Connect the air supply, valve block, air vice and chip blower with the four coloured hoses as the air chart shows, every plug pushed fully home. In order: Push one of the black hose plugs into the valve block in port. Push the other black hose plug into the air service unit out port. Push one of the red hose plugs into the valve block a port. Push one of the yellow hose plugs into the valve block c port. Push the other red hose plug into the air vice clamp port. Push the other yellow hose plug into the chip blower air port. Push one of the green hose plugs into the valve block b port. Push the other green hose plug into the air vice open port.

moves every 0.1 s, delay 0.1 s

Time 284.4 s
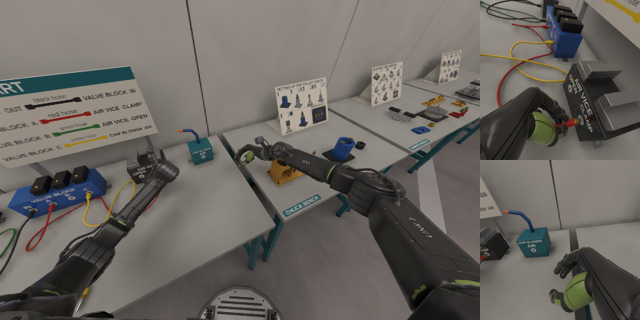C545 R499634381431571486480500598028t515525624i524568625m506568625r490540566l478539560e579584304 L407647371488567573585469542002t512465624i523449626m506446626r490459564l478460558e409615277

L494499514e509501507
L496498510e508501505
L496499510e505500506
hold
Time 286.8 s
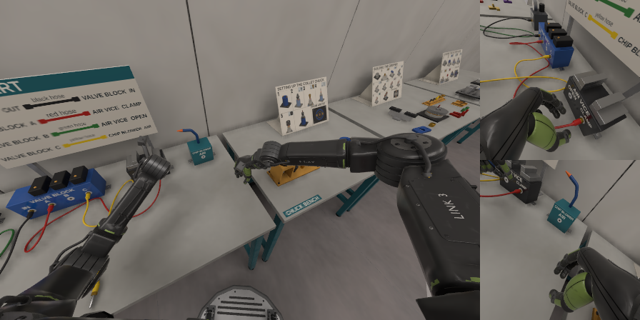C545 R504636356496600493442503582028t515525624i524568625m506568625r490540566l478539560e583558306 L411631360500574567593475527028t515475624i524432625m507432625r490459566l479460559e405616269

R501503489504496493500 L500487491492516502500e478485496
L500487491492516502500e476482497
L501488491492516501500e480484497
R501499499500499500500 L501488490491516501500
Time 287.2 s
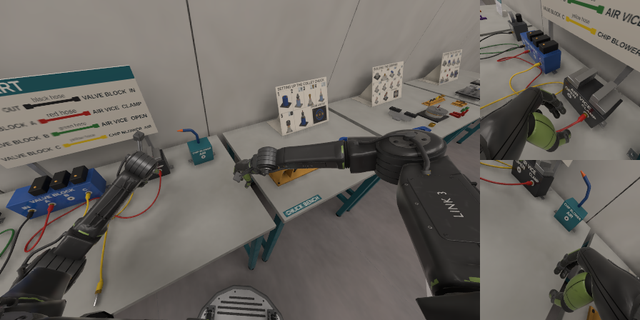C545 R504637354502600496440504580028t515525624i524568625m506568625r490540566l478539560e582557307 L411626356514582556598479506028t515475624i524432625m507432625r490459566l479460559e396609267

L501487490492516502500
L501488490492516503500
L501489489493516504500
L501488489494517505500
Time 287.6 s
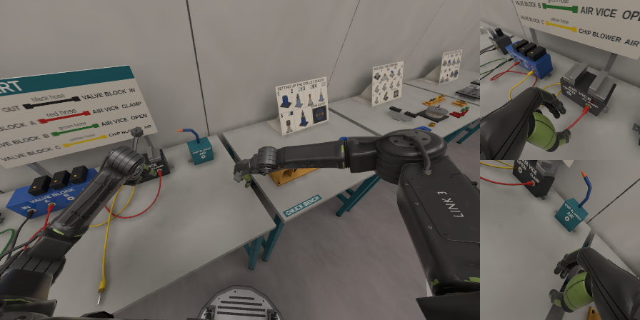C545 R504637354502600497439504579028t515525624i524568625m506568625r490540566l478539560e582557307 L411622351522588541597483484028t515475624i524432625m507432625r490459566l479460559e389603265

L501489489494516506500
L502489488494516506500
L502489488494516505500
L502490489494516505500
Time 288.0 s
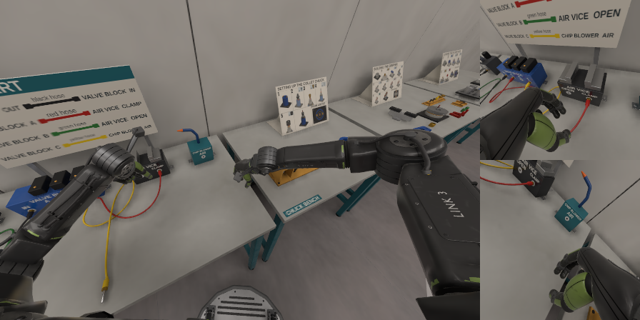C545 R504637354502600497439504579028t515525624i524568625m506568625r490540566l478539560e582557307 L412618346522594527592489461028t515475624i524432625m507432625r490459566l479460559e384597263

L502490489494516506500
L502490488494516506500
L503491488495516506500
L503491487496516507500e490483494
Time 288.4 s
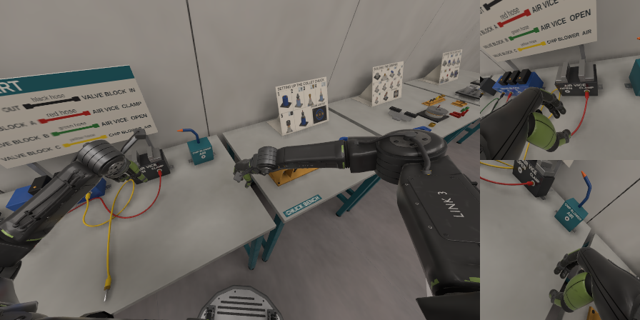C545 R505637354502600496439504579028t515525624i524568625m506568625r490540566l478539560e583557307 L412614341519597514580493441028t515475624i524432625m507432625r490459566l479460559e380591261

L503492486496516508500
L503492486497516508500
L503493486497516507500
R501499499 L503493486497516507500
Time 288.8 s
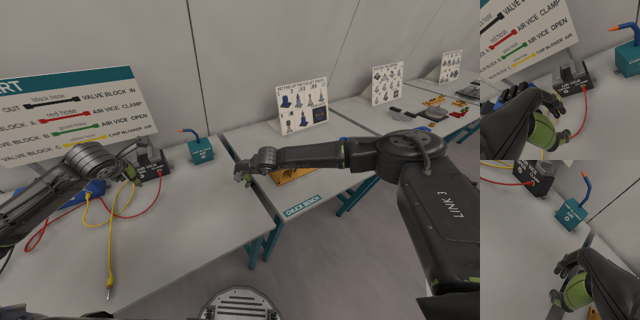C545 R505637354502600497439504579028t515525624i524568625m506568625r490540566l478539560e583557307 L413612335509599505563498423028t515475624i524432625m507432625r490459566l479460559e375584257

L503493486498516508500
L503493487498515507500
L502495491498509504500
L501498496499503501500
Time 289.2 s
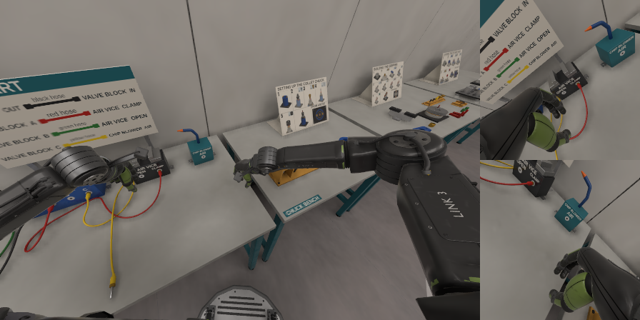C545 R505637354502600497439504579028t515525624i524568625m506568625r490540566l478539560e583557307 L413609330499600501546501411028t515475624i524432625m507432625r490459566l479460559e372577253

L501499499
hold
hold
B500501504
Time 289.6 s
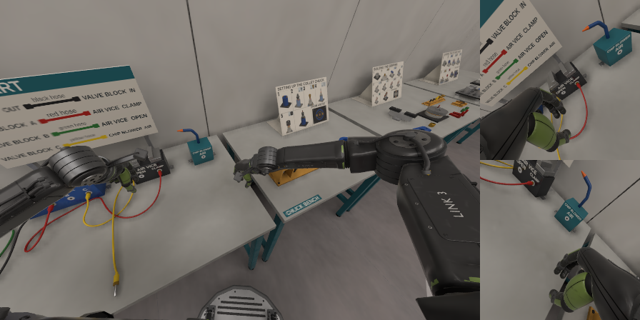C545 R505638354502600496439504579028t515525624i524568625m506568625r490540566l478539560e583557307 L413609330500600501546501411028t515475624i524432625m507432625r490459566l479460559e372577253

B499502512
B497504522
B496506531
B496507540
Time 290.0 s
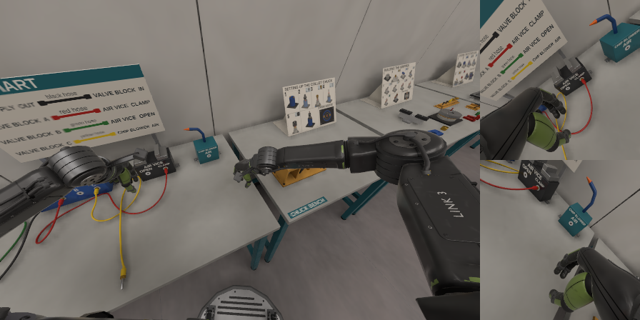C545 R504638354502600496439504579028t515525624i524568625m506568625r490540566l478539560e582557306 L413609329500600501546501411028t515475624i524432625m507432625r490459566l479460559e372577252

B495508548
B494510555
B493511561
B493512566
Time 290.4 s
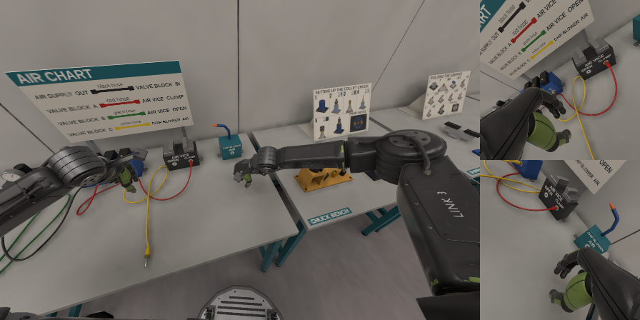C545 R504638354502600496439504579028t515525624i524568625m506568625r490540566l478539560e582557306 L413609329500600501546501411028t515475624i524432625m507432625r490459566l479460559e372577252

B492513571
B491513575
B491514579
B491514579
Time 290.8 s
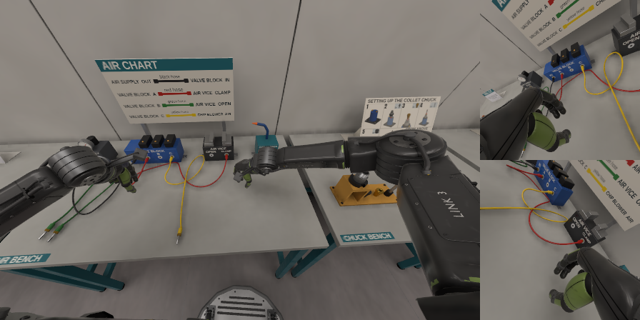C545 R505637354502600496439504579028t515525624i524568625m506568625r490540566l478539560e583557307 L413609329500600501546501411028t515475624i524432625m507432625r490459566l479460559e372577253

B491514580
B491514579
B491514577
B491513573
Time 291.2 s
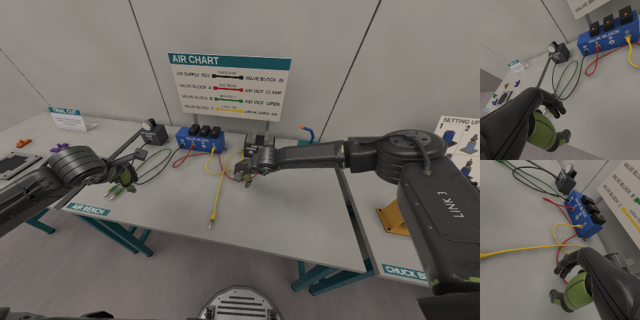C545 R505637354502600496439504579028t515525624i524568625m506568625r490540566l478539560e583557306 L414609330500600501546501411028t515475624i524432625m507432625r490459566l479460559e372577253

B492512570
B493511564
B494510557
B494509551
